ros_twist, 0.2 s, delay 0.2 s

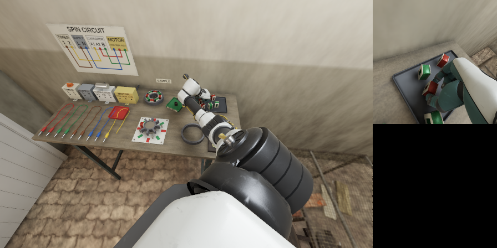R 427 -655 36, 19 -8 -98, -38 -93 0, 11, tips 15 28 124, 16 65 124, 6 43 72, -10 40 64, -21 39 57. Base. Head -49 52. Camera 41 -63 685, 40 -46 -79, -76 -65 0

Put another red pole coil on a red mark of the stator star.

twist: {linear: {x: 0.003, y: 0.006, z: 0.109}, angular: {x: 0.01, y: 0.01, z: 0.15}}
gripper: {position: 0.000}
thumb: {thumb_x: 0.001, thumb_y: 0.005, thumb_z: -0.001}
index: {index_x: 0.000, index_y: 0.000, index_z: 0.000}
middle: {middle_x: 0.000, middle_y: -0.001, middle_z: -0.005}
ring: {ring_x: 0.000, ring_y: 0.000, ring_z: -0.009}
little: {little_x: 0.003, little_y: 0.005, little_z: -0.008}
cmd_vel: {linear: {x: 0.000, y: 0.000}, angular: {z: 0.00}}
head: {pan: 0.00, tilt: 0.00}
